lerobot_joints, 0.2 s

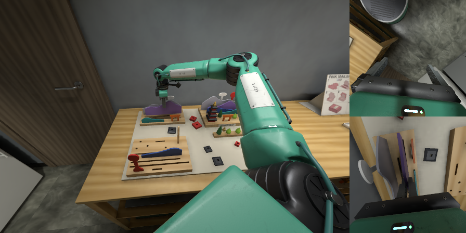R joints 111 43 -121 79 -72 78 148, 684 -349 142, 0 0 -100, -88 47 0, 6. L joints 116 74 -95 124 107 -102 51, 432 364 255, 0 0 -100, 0 100 0, 110. Torso joints 544. Base. Head -34 39. Camera 126 -48 566, 64 -44 -63, -57 -82 0
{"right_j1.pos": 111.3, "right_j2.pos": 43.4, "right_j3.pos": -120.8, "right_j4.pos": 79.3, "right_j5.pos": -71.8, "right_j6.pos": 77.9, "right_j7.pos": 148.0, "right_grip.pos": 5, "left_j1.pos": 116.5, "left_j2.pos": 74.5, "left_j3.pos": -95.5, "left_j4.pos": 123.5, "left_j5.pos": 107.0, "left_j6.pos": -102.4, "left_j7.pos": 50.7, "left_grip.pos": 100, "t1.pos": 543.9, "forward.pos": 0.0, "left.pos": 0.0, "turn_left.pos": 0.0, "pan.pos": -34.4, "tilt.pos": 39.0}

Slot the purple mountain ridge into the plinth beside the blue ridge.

{"right_j1.pos": 114.8, "right_j2.pos": 43.9, "right_j3.pos": -120.4, "right_j4.pos": 82.3, "right_j5.pos": -70.8, "right_j6.pos": 80.5, "right_j7.pos": 140.6, "right_grip.pos": 0, "left_j1.pos": 116.5, "left_j2.pos": 74.5, "left_j3.pos": -95.5, "left_j4.pos": 123.6, "left_j5.pos": 107.0, "left_j6.pos": -102.4, "left_j7.pos": 50.7, "left_grip.pos": 100, "t1.pos": 543.9, "forward.pos": -0.2, "left.pos": -0.1, "turn_left.pos": 0.0, "pan.pos": -34.4, "tilt.pos": 39.0}
